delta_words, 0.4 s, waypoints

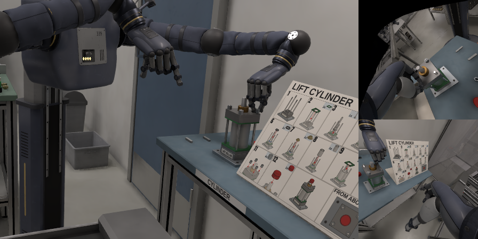R -31 173 1031, 15 97 21, 81 0 -59, 72, tips 15 -12 123, 15 106 124, 6 44 74, -10 40 66, -21 39 60. L 255 260 1168, 2 100 -5, 92 0 39, 0, tips 15 -35 124, 17 -58 126, 7 -44 70, -10 -41 62, -21 -40 56. Base. Camera 427, 2 26 97, 100 -9 0

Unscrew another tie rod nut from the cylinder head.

R right 0 close 1t500500500i500500500m500500501r500500500l500500501 L up 1 ccw 41 close 1t502482494i502517494m500500496r500500496l500500498 B500500500
